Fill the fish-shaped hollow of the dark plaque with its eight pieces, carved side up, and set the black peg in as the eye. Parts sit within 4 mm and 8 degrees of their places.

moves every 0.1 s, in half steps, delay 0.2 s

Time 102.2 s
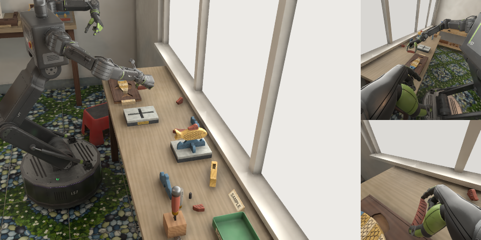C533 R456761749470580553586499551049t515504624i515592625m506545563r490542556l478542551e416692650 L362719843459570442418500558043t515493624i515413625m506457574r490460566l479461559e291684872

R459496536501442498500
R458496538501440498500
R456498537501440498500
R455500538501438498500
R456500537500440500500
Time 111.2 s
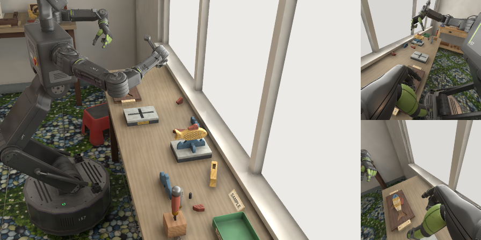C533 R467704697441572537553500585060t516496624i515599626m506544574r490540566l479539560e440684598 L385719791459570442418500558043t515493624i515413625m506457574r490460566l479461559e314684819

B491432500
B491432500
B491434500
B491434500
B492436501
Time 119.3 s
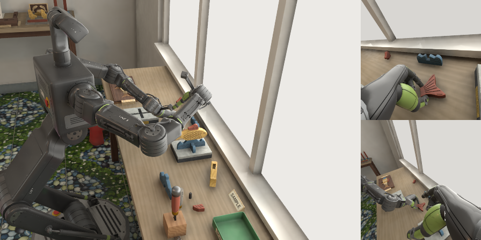C533 R509704601441572537553500585060t516496624i515599626m506544574r490540566l479539560e483684501 L504775652531594486449504414012t515473624i515435625m506457574r490460566l479461560e420715687

L499494502t502479493m500500497r500500497l501499497
L495476504i504521492m500500497r500500497l501500497
L488452512500502500500m500500497r500500497
L478438524500506500500m500500497r500500497l500500498
L466436540501510498500t503479493m500500497r500500497l500500498e470462557
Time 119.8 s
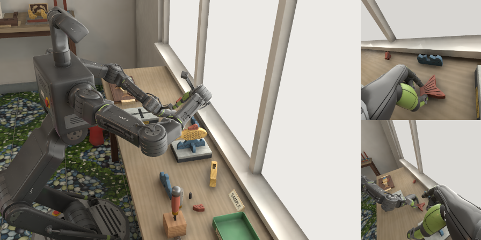C533 R509704601441572537553500585060t516496624i515599626m506544574r490540566l479539560e483684501 L504773652531594486449504414008t515470624i515436625m506457571r490460562l479461556e420714688

L449440560501514498500e447456575
L437448576500518500500m500500497r500499498l500499498e423458584
L428462587497520501500e399464584
L424476589500522500500m500500497r499499498e388466575
L422486593500522500500e380470562
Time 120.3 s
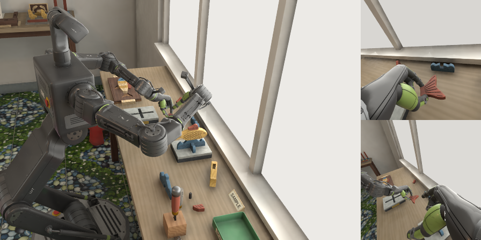C533 R509704601441572537553500585060t516496624i515599626m506544574r490540566l479539560e483684501 L493758665530594484441505420008t515470624i517437625m506456566r491460559l479461553e408704705

L422494593500522500500m500499498r499499499l500499499e375468550
L422496596500522500500e376466537
L422498596500522500500e379466524
L421500594500522500500t504478493i502520493m500499500r500498499e384464513
L422498593498522499500
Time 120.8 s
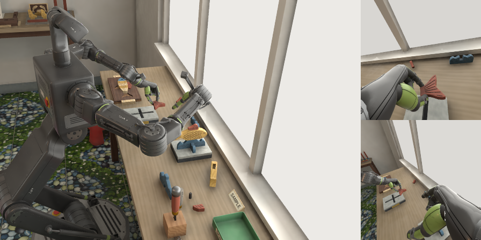C533 R509704601441572537553500585060t516496624i515599626m506544574r490540566l479539560e483684501 L474755687526594478427505432009t515470624i517437625m506456563r490459557l478459551e375695721

L423498591498522499500
L426500590500522500500
L431500582500520500500e446470493
L438500574500518500500e454480491
L441500569500518500500
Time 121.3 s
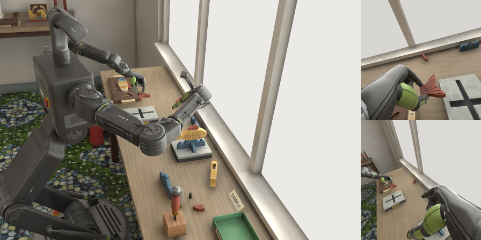C533 R509704601441572537553500585060t516496624i515599626m506544574r490540566l479539560e483684501 L451755715521594472414504450009t516469624i515436625m506455563r490457556l478459551e348686721

L441508569500520500500
L441512569498520499500
L444518564499518497500t502479493i504521492l500499500
L451524557501516498500
L466530540501512498500
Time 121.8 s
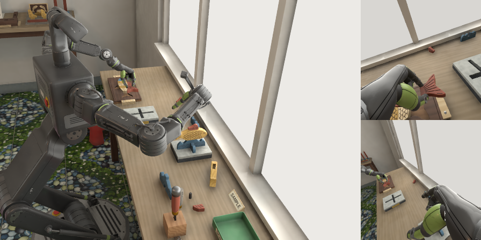C533 R509704601441572537553500585060t516496624i515599626m506544574r490540566l479539560e483684502 L434757736516594469407504464009t517469624i515436625m506455563r490457556l478459551e338685719

L481530523
L492518509
L497504501502502501500
hold
L499496497
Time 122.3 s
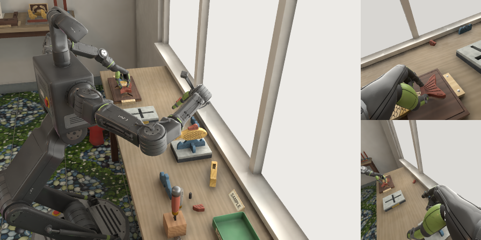C533 R509704601441572537553500585060t516496624i515599626m506544574r490540566l479539560e483684502 L426764746514594468404505472009t516469624i516436625m506455563r490457556l478458551e340688719

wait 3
L499496497
hold
L499498497
hold
hold
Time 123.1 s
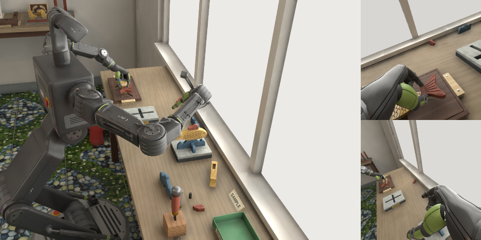C533 R509704601441572537553500585060t516496624i515599626m506544574r490540566l479539560e483684502 L426765746513594468404504472009t516469624i516436625m506455563r490457556l478458551e340688719

L503502499500498500500
L506506501500496500500
L506508501
L504508500499498502500
L503508499
L501510498
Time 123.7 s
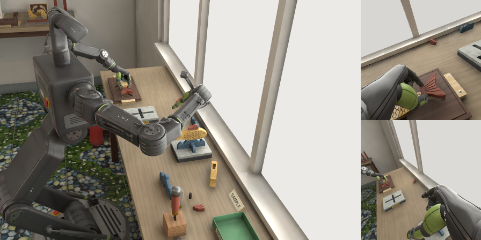C533 R509704601441572537553500585060t516496624i515599626m506544574r490540566l479539560e483684502 L427766746514594469405504471009t516469624i516436625m506455563r490457556l478458551e341689719

L499512502
L498514503
L499514502
L500512500
L498510499
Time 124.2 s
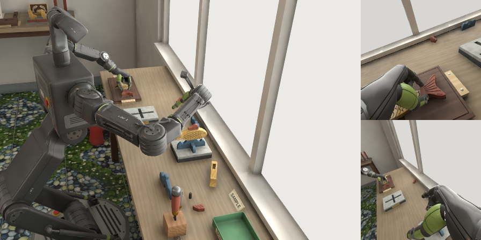C533 R509704601441572537553500585060t516496624i515599626m506544574r490540566l479539560e483684502 L427770747513594468405503470009t516469624i516436625m506455563r490457556l478458551e343690720

L498508499
hold
L501502498
L499502497
hold
Lt500484495i501515495
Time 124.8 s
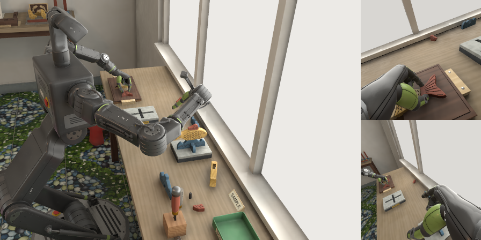C533 R509704601441572537553500585060t516496624i515599626m506544574r490540566l479539560e483684502 L427772747513594468405503470009t517470624i517437625m506455563r490457556l478458551e344692720

Lt500494499i500505499
L499500497t500501500i500499500
Lt500503500i501497500
L498498499t500505500i501496500
L498492499t499517500i500485500m500501505r500502504l501502503
L499482497t499519500i499487500m500501506r500501504l500501503
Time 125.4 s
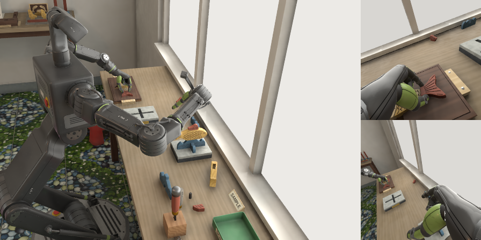C533 R509704601441572537553500585060t516496624i515599626m506544574r490540566l479539560e483684502 L427772747513594468405503470012t517471624i516434625m506455563r490457556l478458551e344692720

L498470496t499512500i499491500m500500506r500502507l500501504
L498464496t499502500i499498500m500500506l500501502
L507458485498496499500m500501505r500500504l501503504
L519454469497494498500m500501504r500500502l501502503
L530450451494490499500r500500502l501500504
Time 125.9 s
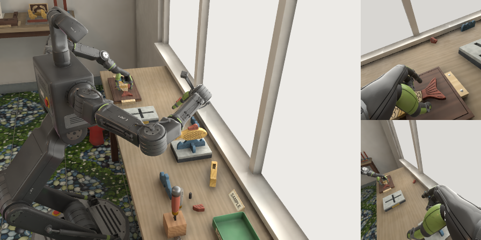C533 R509704601441572537553500585060t516496624i515599626m506544574r490540566l479539560e483684502 L427767747513594468405503470035t515488624i516421625m506456570r490459563l478459555e342689719

L540446435491488499500l500500502
L549442424489486498500r500500501l500500501
Re501500498 L555440414488482497500e503480502
L556442412486480496500e511480505
L556444412487480494500
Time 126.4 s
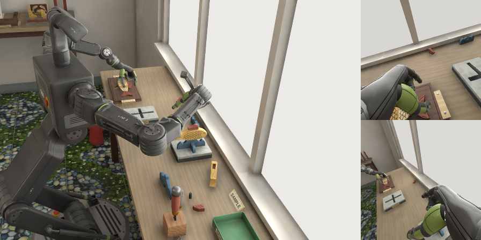C533 R509704601441572537553500585060t516496624i515599626m506544574r490540566l479539560e483684502 L437754733518591464408503461033t515486625i515421625m506457574r490459565l478461559e338685719

L556446412489482495500
L558444414489482495500
L558444414487480494500
L556444412488480493500
L556446412489480491500
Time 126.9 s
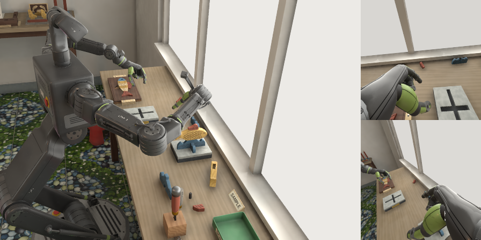C533 R509704601441572537553500585060t516496624i515599626m506544574r490540566l479539560e483684502 L454738708529586458416502446033t515486625i515421625m506457574r490459565l478461559e345681721

L556448417489480491500e574494510
L548452426490484494500
L540458435490486494500
L530468451493488493500
L522478464496492495500
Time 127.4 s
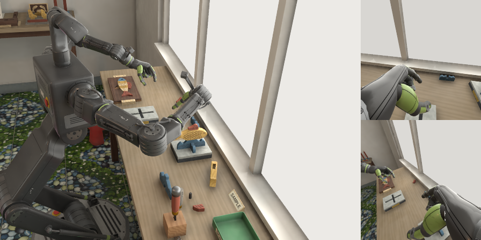C533 R509704601441572537553500585060t516496624i515599626m506544574r490540566l479539560e483684501 L470724685542579456426501432033t515486625i515421625m506457574r490459565l478461559e362680723

L510488480
L501494494
hold
hold
hold
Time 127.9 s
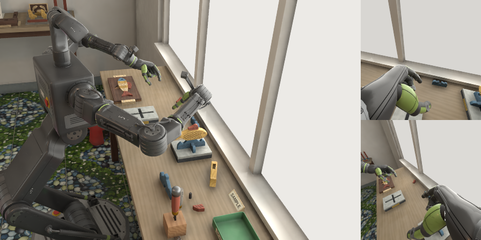C533 R509704601441572537553500585060t516496624i515599626m506544574r490540566l479539560e483684501 L476719677547576456431501428033t515486625i515421625m506457574r490459565l478461559e371680722

hold
L496500502
hold
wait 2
B500498497
B499492487
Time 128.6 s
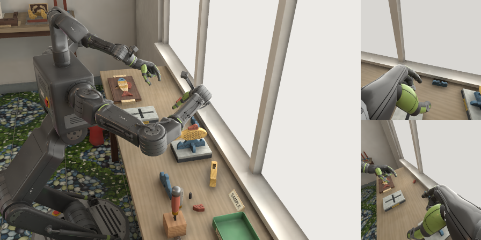C533 R509704601441572537553500585060t516496624i515599626m506544574r490540566l479539560e483684501 L475719677547576456431501428033t515486625i515421625m506457574r490459565l478461559e371681722

B498482472
B497473457
B496465445
B495459437
B494455431
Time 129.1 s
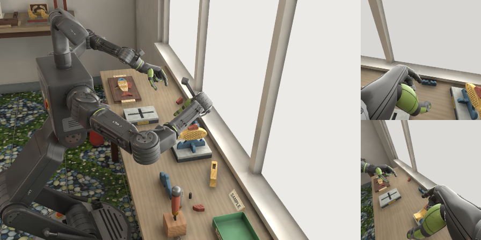C533 R513704581445572542560500580060t516496624i515599626m506544574r490540566l479539560e479684488 L487719661543576451424501435033t515486625i515421625m506457574r490459565l478461559e384681717

B493454429
L495498503 B493454428
B493457432
B494461438
B496467447
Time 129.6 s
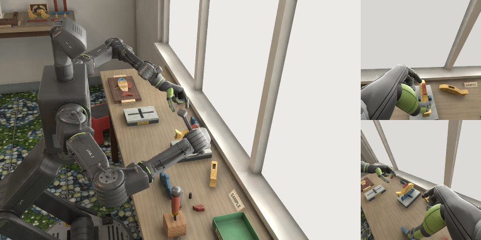C533 R514704523458572556579500561060t516496624i515599626m506544574r490540566l479539560e457684444 L510719607528576442410501457033t515486625i515421625m506457574r490459565l478461559e424681690

B497474459
B498483473
B499493487
hold
hold
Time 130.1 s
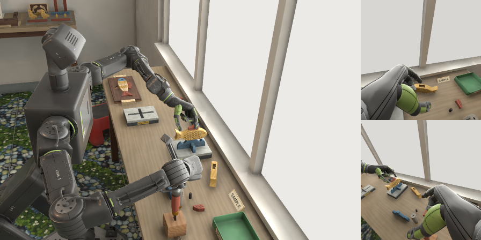C533 R507704489467571562588499547060t516496624i515599626m506544574r490540566l479539560e435684418 L516719573519577438404501472033t515486625i515421625m506457574r490459565l478461559e447681665

hold
hold
L498496494500500500500
hold
hold
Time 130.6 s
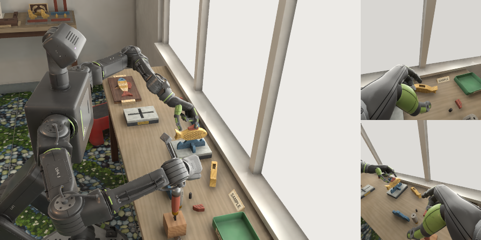C533 R507704491467572561588500547060t516496624i515599626m506544574r490540566l479539560e435684417 L516719574519576438404501472033t515486625i515421625m506457574r490459565l478461559e448681665

hold
hold
Le500514498
Le500532498
Le500544496
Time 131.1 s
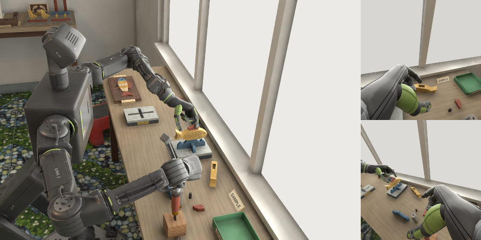C533 R507704490467572561588500547060t516496624i515599626m506544574r490540566l479539560e434684417 L516719573518576438404501472033t515486625i515421625m506457574r490459565l478461559e448681665

Le500546494
Le500546492
Le498546494
Le498546492
Le498550488
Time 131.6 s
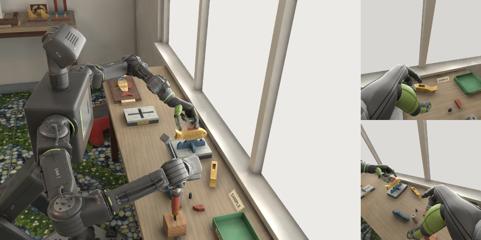C533 R507704490467572561588500547060t516496624i515599626m506544574r490540566l479539560e434684417 L516719573518576438404501472033t515486625i515421625m506457574r490459565l478461559e447691664

Le498540490
hold
hold
hold
L500506486
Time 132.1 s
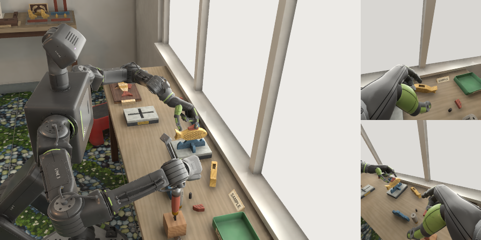C533 R507704490467572561588500547060t516496624i515599626m506544574r490540566l479539560e434684417 L516719573519576438404501472033t515486625i515421625m506457574r490459565l478461559e447701662

L503516470502502500500
L507528452504502500500
L512536438506500502500
L516542422508500502500
L516548410508502500500
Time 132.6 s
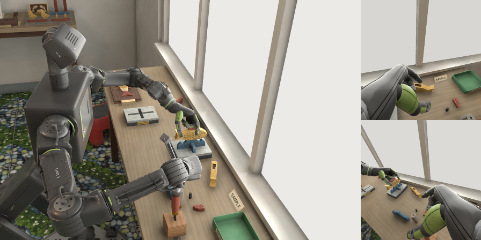C533 R507704490467572561588500547060t516496624i515599626m506544574r490540566l479539560e435684417 L517723567518577439404501473033t515486625i515421625m506457574r490459565l478461559e452704657

L517554404508502500500
L519554404508500500500e545528407
L517552404508500500500e539522407
L517550408508502500500e531520407
L514546420506502500500e520516417
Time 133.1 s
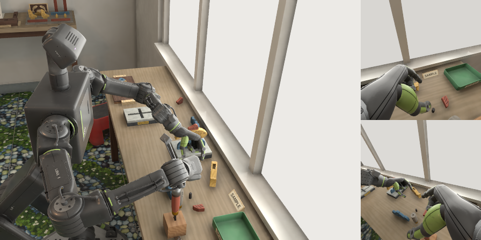C533 R507704490467572561588500547060t516496624i515599626m506544574r490540566l479539560e434684417 L522737543516582445403502474033t515486625i515421625m506457574r490459566l478461559e465713634

L512538432506500500500
L509528448504500500500
L505520466
L500510484
L500500496500500500500
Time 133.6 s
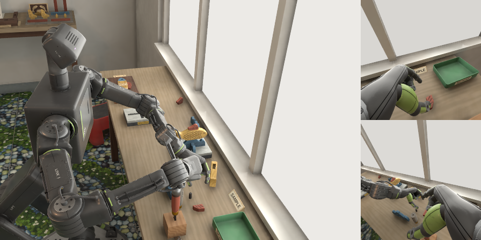C533 R507704490467572562588500547060t516496624i515599626m506544574r490540566l479539560e434684417 L526750521514586450403503476033t515486625i515421625m506457574r490459566l478461559e471717613

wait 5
L498496502
hold
hold
hold
L498514502
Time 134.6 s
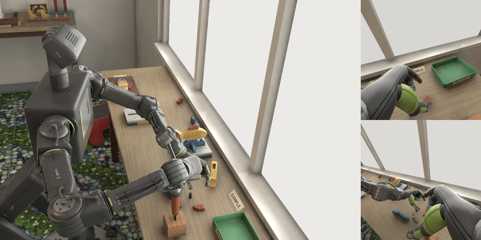C533 R507704490467572562588500547060t516496624i515599626m506544574r490540566l479539560e434684417 L527751519514586450403502476033t515486625i515421625m506457574r490459566l478461559e471718610

L500532500
L500548498
L500554496e490520490
L498554496500498498500e492518488
L498550498
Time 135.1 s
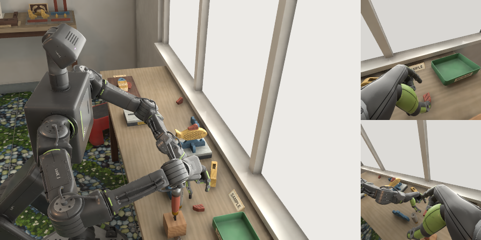C533 R507704490467572562588500547060t516496624i515599626m506544574r490540566l479539560e434684417 L527757519514586450403502476033t515486625i515421625m506457574r490459566l478461559e469721610

L500544498
L500536498
L500530500
L498522500
L498510500
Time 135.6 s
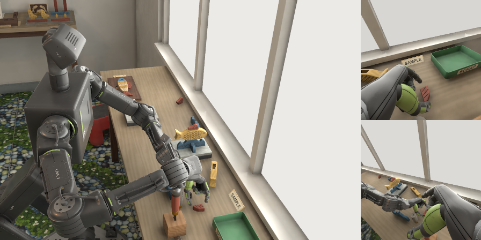C533 R507704490467572562588500547060t516496624i515599626m506544574r490540566l479539560e435684417 L527772518515586451403503476033t515486625i515421625m506457574r490459566l478461559e466726607

hold
hold
hold
Re502512502
Re504528504
Re508530506
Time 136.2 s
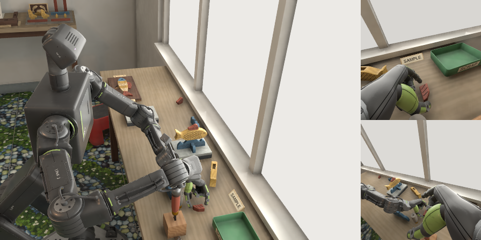C533 R507704490467572562588500547060t516496624i515599626m506544574r490540566l479539560e435684417 L527774518515586451403503476033t515486625i515421625m506457574r490459566l478461559e465727606

Re510534508 L498498502
Re506540508
Re508540510
Re510540512
Re514542516
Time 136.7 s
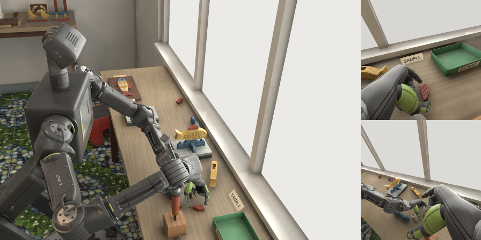C533 R507704490467572562588500547060t515496624i515599626m506544574r490540566l479539560e436693419 L527774518515586451403503476033t515486625i515421625m506457574r490459566l478461559e465727606

Re515546520
R498496502e517550524
Re519554531
Re523554537
Re525554541
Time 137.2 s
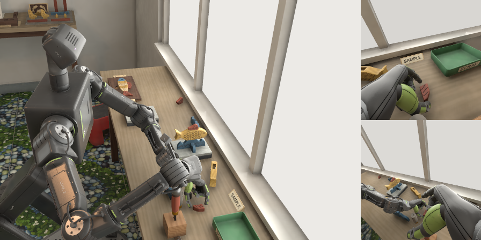C533 R507704490467571562588500547060t516496624i515599626m506544574r490540566l479539560e439705423 L527774518515586451403503476033t515486625i515421625m506457574r490459566l478461559e465727606

Re527552545
Re529548551
R498496502498500498500e531544555
Re527534549
hold
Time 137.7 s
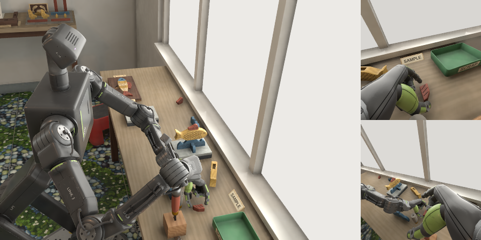C533 R507704490467571562588500547060t516496624i515599626m506544574r490540566l479539560e446719435 L527774518515586451403503476033t515486625i515421625m506457574r490459566l478461559e465727606

R498498502
hold
hold
Rt499501500 Lt500499500i500501500
Rt499512500i500489500 L498500502t500495500i500505500
L496502502
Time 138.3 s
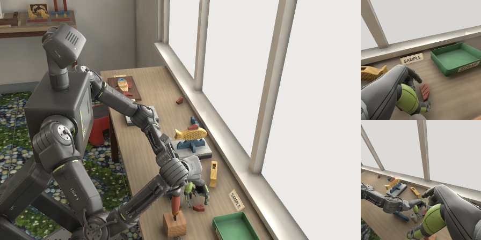C533 R507704490467572561588500547060t515496624i515599626m506544574r490540566l479539560e449724441 L527774518515586451403503476033t515486625i515421625m506457574r490459566l478461559e465727606

Rt500511500i500491499 L496504502t500495500i500505500
Rt500511500i500492499 Lt500496500i500505500
Rt500511500i500490500 L498502502t500496500i500505500
Rt500510500i500488500 Lt500496500i500505500
Rt500509500i500488500 L498500500t500497499i500504499
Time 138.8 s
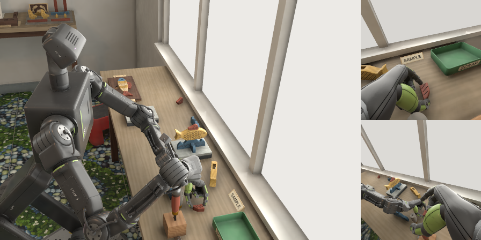C533 R507704490467572561588500547037t515511625i515584625m506544574r490540566l479539560e449723441 L527775518515586451403503476024t515480625i515427626m506457574r490459566l478461559e465728606

Rt500508500i500493500 L498496500t501491498i501509498m500500498r500500498l500499498
Rt500502500i500495500 L502476502t501486497i502514497m500500497r500500497l501499497
Rt500503500i500496500 L508450502m500500497e518476502
Rt501502499i501496499 L512430502t501485497i502514497m500500497r500500497l501499498e524466503
R498498504t501508498i501492498m500500498r500500498l500500499 L510418502500502500500i501514497m500500497r500500497l501500498e524462505
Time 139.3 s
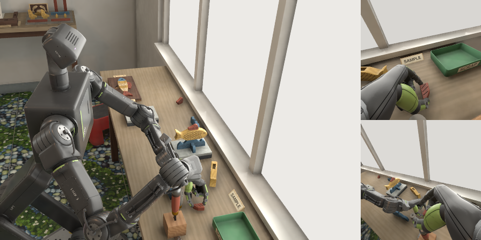C533 R507704490467572561588500547020t515523625i515572626m506544574r490540566l479539560e449723441 L527774518515586451403503476021t515479624i516429625m506456572r490459564l478461557e465727606

R500510514496506498500t500502500i500497500m499500500r500501500l501500500 L506406516500506500500m500500497l500500498e523456523
R503524528490514496500t500506499i500494499m500500499r500500499l500500499 L501404538500512500500m500500497r500500497l500500498e519454549
R505540544482520494500t501509498i501491498m500500497r500500497l500500497 L496412570500524500500e508452582
R506552556478526491500t500498501i500503501m500500501r500500501l500500501 L489430592500532502500m500500497r500499497l500499498e493452608
R510566568472534489500l500500501 L487438604500536502500
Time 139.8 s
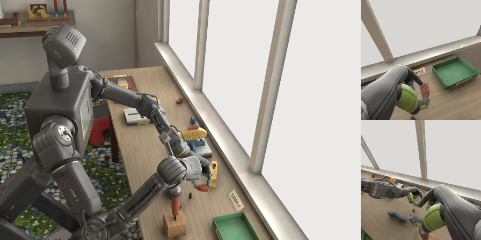C533 R508707493472574560591500543012t515527624i516565625m506543573r490540565l479539559e448725441 L530752521513586450402503480021t515479624i515430626m506456568r490459560l479460554e471717613

R514576576466538491500i499508502m500500502r500500502 L485446608500540502500
R514580580466540493500m500500501r500500501e515530548 L485450610500540502500m500499498r500499498l500499499
R516582580466540495500t500499500 L485454610500540502500
R516584578466540497500 L485454610498540502500
R518584575468538499500 L487454610498540502500
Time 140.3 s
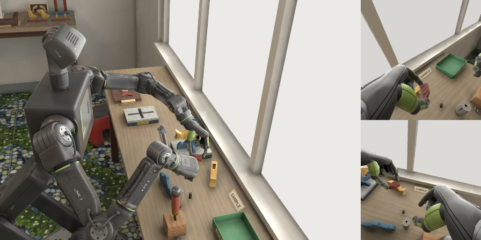C533 R513727511494590543599501512015t515526625i515568626m506543574r490540566l479539559e447733448 L526736549495586449401502513021t515479624i515430626m506456564r490458557l478459552e465704642

R516578562472532501500 L485454610500540502500
R511566548478524501500 L485456604500538500500
R507552532486516502500 L488460590500534500500e479482523
R504540518492510502500 L488466576500530500500e492484512
R502522506496506500500 L490472556500524500500e496490506
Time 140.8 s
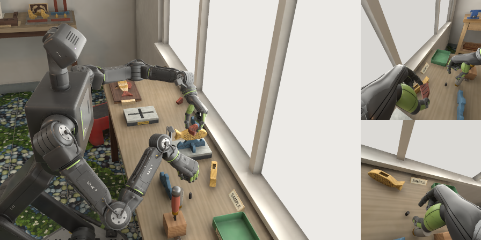C533 R517750529503599516598500480015t515526625i515568626m506543574r490540566l479539559e453739468 L522723581475586455413501549021t515479624i515430626m506455563r490458556l478458551e453696658

L491482540500518502500e502494500
L495490520
hold
L498498498
hold
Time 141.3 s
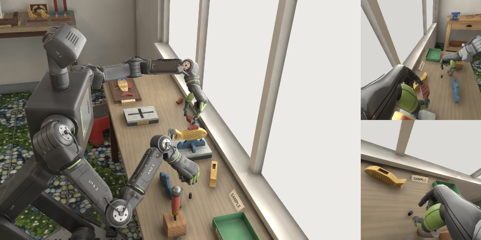C533 R518755531504599514597500476015t515526625i515568626m506543574r490540566l479539559e453740472 L520718594468585459422500562021t515479624i515430626m506455563r490458556l478458551e451693661

hold
hold
L498498496
R500498496 L498500494
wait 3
R500514498
R504530500
